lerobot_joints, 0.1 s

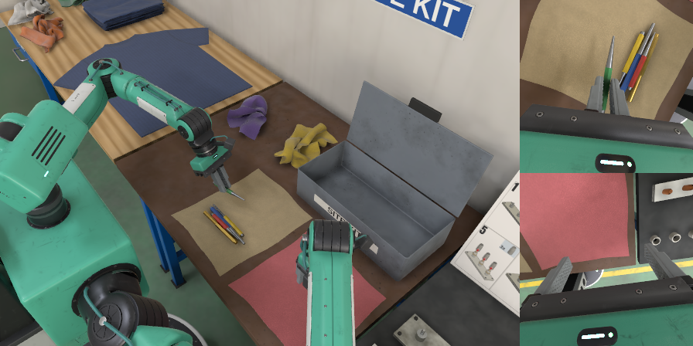R joints 118 79 -104 125 -77 99 -134, 426 -391 155, 0 0 -100, 0 -100 0, 110. L joints 92 42 -90 123 90 -67 5, 487 60 88, 11 -39 -91, -97 -24 -1, 11. Torso joints 504. Base. Camera 49 -682 1012, 43 56 -71, 78 -62 -2
{"right_j1.pos": 118.4, "right_j2.pos": 79.2, "right_j3.pos": -103.5, "right_j4.pos": 124.8, "right_j5.pos": -77.4, "right_j6.pos": 98.7, "right_j7.pos": -134.0, "right_grip.pos": 100, "left_j1.pos": 92.2, "left_j2.pos": 42.2, "left_j3.pos": -89.9, "left_j4.pos": 122.5, "left_j5.pos": 89.5, "left_j6.pos": -66.5, "left_j7.pos": 4.9, "left_grip.pos": 10, "t1.pos": 503.7, "forward.pos": 0.0, "left.pos": 0.0, "turn_left.pos": 0.0}

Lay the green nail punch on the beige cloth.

{"right_j1.pos": 118.4, "right_j2.pos": 79.2, "right_j3.pos": -103.5, "right_j4.pos": 124.9, "right_j5.pos": -77.4, "right_j6.pos": 98.7, "right_j7.pos": -134.0, "right_grip.pos": 100, "left_j1.pos": 90.6, "left_j2.pos": 39.6, "left_j3.pos": -90.0, "left_j4.pos": 124.1, "left_j5.pos": 88.7, "left_j6.pos": -65.2, "left_j7.pos": 2.4, "left_grip.pos": 5, "t1.pos": 503.8, "forward.pos": 0.0, "left.pos": 0.0, "turn_left.pos": 0.0}
